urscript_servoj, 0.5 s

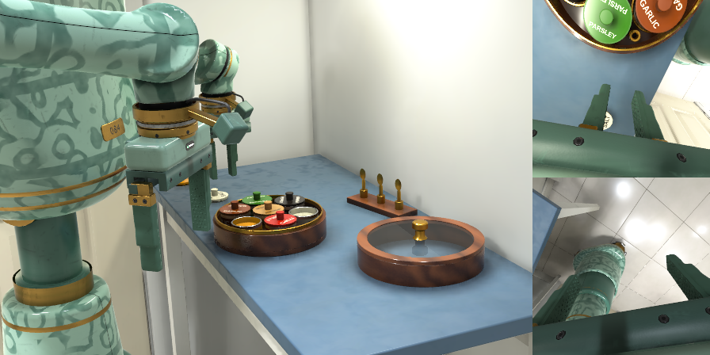R joints 80 59 -97 114 -130 92 -151, 386 -277 224, 0 0 -100, 0 -100 0, 110. L joints -37 11 24 133 65 -122 -11, 143 373 95, 0 1 -100, -70 -72 -1, 29. Torso joints 519. Base. Camera 800 -1038 550, -36 89 -29, 93 36 -5
servoj([1.3998, 1.0362, -1.6919, 1.9957, -2.2648, 1.6136, -2.6336]) # right
rq_move(0) # right
servoj([-0.6508, 0.1910, 0.4213, 2.3234, 1.1368, -2.1358, -0.1996]) # left
rq_move(187) # left
set_torso([0.519])
set_base([0.000, 0.000, 0.0000])

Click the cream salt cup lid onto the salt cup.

servoj([1.4011, 1.0362, -1.6919, 1.9967, -2.2648, 1.6152, -2.6337]) # right
servoj([-0.7291, 0.1564, 0.6926, 2.1895, 1.1895, -1.9752, -0.2152]) # left
set_base([0.000, 0.000, 0.0002])
